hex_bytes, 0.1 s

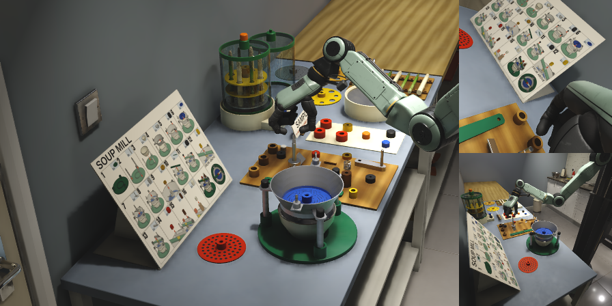R 121 939 1757, -4 100 0, -99 -4 -9, 18, tips 23 30 129, 23 82 131, 8 53 90, -14 48 80. Base. Camera 1059, -3 49 87, 100 6 0

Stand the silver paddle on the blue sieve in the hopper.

7FE7F987A800800800E4480080080080D7E2800800800800800800800800800800
